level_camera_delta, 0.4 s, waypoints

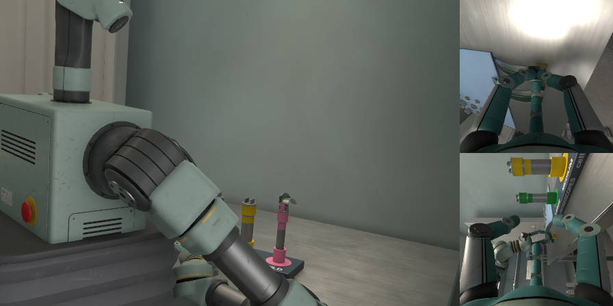R -27 420 1237, 5 0 100, -50 86 3, 62, tips 0 -39 147, 34 19 146, -34 20 147. L -198 480 1451, 14 95 27, 7 26 -96, 3, tips 0 10 147, 8 -4 147, -9 -5 148. Base. Camera 520, 1 16 99, 100 -8 0

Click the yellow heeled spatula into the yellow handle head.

R500500500500500500499t500499500i500500500m499500501 L500490500500500500540t500466472i460522457m542525452 B500500500
